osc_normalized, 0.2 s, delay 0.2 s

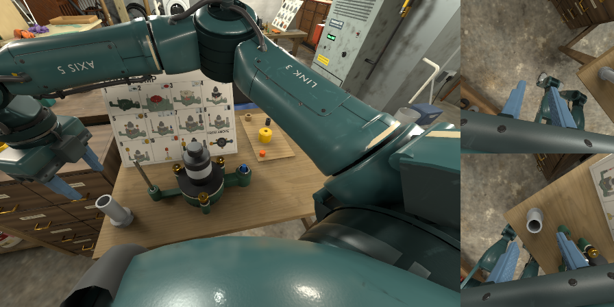R 423 113 195, 3 2 -100, 80 -61 1, 60. L 339 392 265, 0 0 -100, 29 -96 0, 36. Base. Head -31 47. Camera 98 -41 486, 59 -35 -73, -51 -86 0

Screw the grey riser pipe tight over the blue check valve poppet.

[0.001, 0.000, -0.039, -0.007, 0.000, 0.001, -0.08, 0.000, 0.000, 0.000, 0.000, 0.000, 0.000, 0.34, 0.000, 0.000, 0.000, 0.000, 0.000]
